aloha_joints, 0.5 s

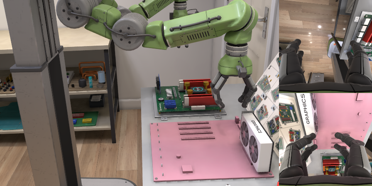R joints 9 9 46 49 131 133 -62, 564 -271 149, -1 1 -100, -100 -7 1, 50, tips 18 -33 146, 18 33 146, -18 33 146, -18 -33 147. L joints 24 -8 43 83 75 -165 149, 435 356 169, 0 0 -100, 13 -99 0, 126, tips 18 74 147, 18 -74 147, -18 -74 147, -18 74 147. Torso joints 792. Base. Camera 368 -1186 588, -8 91 -41, 100 7 -4
[0.421, -0.146, 0.756, 1.454, 1.316, -2.881, 2.598, 1.00, 0.018, 0.074, 0.147, 0.018, -0.074, 0.147, -0.018, -0.074, 0.147, -0.018, 0.074, 0.147, 0.156, 0.162, 0.803, 0.861, 2.293, 2.322, -1.085, 0.40, 0.018, -0.033, 0.146, 0.018, 0.033, 0.146, -0.018, 0.033, 0.146, -0.018, -0.033, 0.147, 0.792, 0.000, 0.000, 0.000]

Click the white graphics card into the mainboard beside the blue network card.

[0.422, -0.147, 0.754, 1.458, 1.317, -2.883, 2.598, 1.00, 0.018, 0.074, 0.147, 0.018, -0.074, 0.147, -0.018, -0.074, 0.147, -0.018, 0.074, 0.147, 0.257, 0.532, 0.548, 0.605, 2.442, 2.076, -1.034, 0.39, 0.018, -0.033, 0.146, 0.018, 0.033, 0.146, -0.018, 0.033, 0.146, -0.018, -0.033, 0.147, 0.792, 0.000, 0.000, 0.000]
